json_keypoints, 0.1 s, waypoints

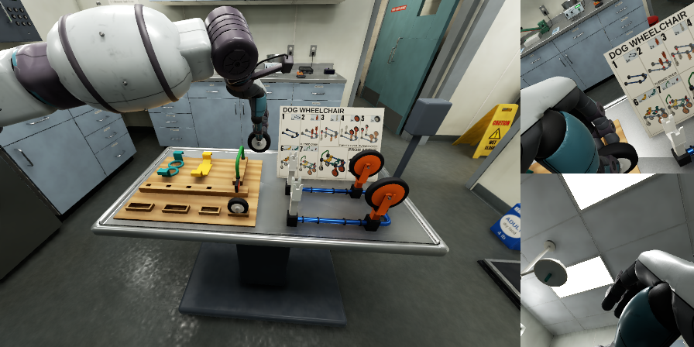R 599 -557 308, 57 81 13, 0 -16 99, 50, tips 22 23 153, 30 93 155, 6 93 155. L 788 35 277, 4 -9 -100, -100 1 -4, 12, tips 22 -43 152, 34 -74 154, 10 -75 154. Base. Head 3 36. Camera 263 5 508, 81 4 -59, 5 -100 0
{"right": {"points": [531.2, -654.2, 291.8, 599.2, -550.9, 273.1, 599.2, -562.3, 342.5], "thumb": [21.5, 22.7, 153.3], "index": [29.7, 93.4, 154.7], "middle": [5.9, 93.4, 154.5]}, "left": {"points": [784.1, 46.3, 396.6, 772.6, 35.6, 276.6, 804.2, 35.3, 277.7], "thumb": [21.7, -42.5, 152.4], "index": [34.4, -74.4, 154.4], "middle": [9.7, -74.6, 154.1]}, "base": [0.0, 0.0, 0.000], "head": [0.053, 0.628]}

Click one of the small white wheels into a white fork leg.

{"right": {"points": [529.8, -653.2, 292.7, 598.7, -550.7, 272.7, 599.3, -562.0, 342.8], "index": [29.7, 93.7, 154.7], "middle": [5.9, 94.6, 154.6]}, "left": {"points": [805.6, -2.5, 397.6, 800.1, -13.5, 277.8, 820.3, -13.5, 278.6], "thumb": [25.6, -73.7, 139.0], "index": [31.3, -57.9, 148.4], "middle": [8.0, -58.5, 146.8]}, "base": [0.0, -0.1, 0.000], "head": [0.050, 0.630]}
